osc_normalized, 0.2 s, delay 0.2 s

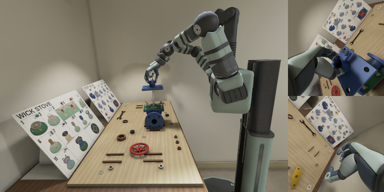R 560 -288 300, 0 0 -100, 97 22 0, 28, tips 13 12 91, 13 67 91, 5 37 62, -8 34 56. L 468 81 288, 0 1 -100, -99 -17 -1, 26, tips 11 -20 104, 22 -59 105, 6 -58 106, -8 -31 50. Base. Camera 231 913 417, 32 -91 -24, -95 -32 -6

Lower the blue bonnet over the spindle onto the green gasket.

[0.000, 0.000, 0.000, 0.000, 0.000, 0.000, 0.31, 0.000, 0.000, 0.000, 0.000, 0.000, 0.000, 0.000, 0.000, 0.000, 0.000, 0.000, 0.000, 0.002, 0.000, -0.027, 0.000, 0.000, 0.000, 0.72, 0.000, 0.000, 0.000, 0.000, 0.000, 0.000, 0.000, 0.000, 0.000, 0.000, 0.000, 0.000, 0.000, 0.000, 0.000]
